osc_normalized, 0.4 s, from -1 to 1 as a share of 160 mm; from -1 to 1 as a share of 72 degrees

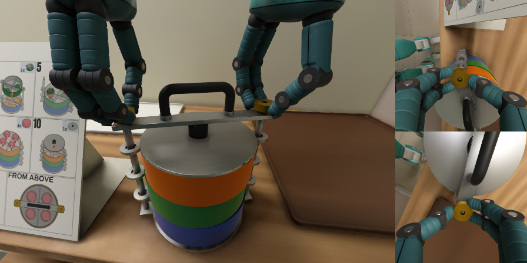R 397 -93 191, 3 1 -100, 90 44 4, 17, tips 0 -17 145, 12 16 146, -12 18 146. L 375 83 191, -4 0 -100, 99 -13 -4, 17, tips 0 17 145, 12 -18 146, -12 -15 145. Base. Head -1 30. Camera 199 -1 260, 87 -1 -50, -1 -100 0

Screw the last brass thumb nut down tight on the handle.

[-0.010, 0.006, 0.000, 0.001, 0.001, 0.005, 0.97, 0.000, 0.000, 0.000, 0.000, 0.000, 0.000, 0.000, 0.000, 0.000, 0.008, -0.004, -0.001, -0.001, -0.003, -0.026, 0.97, 0.000, 0.000, 0.000, 0.000, 0.000, 0.000, 0.000, -0.007, 0.010, 0.000, 0.000, 0.000, 0.000, 0.000]
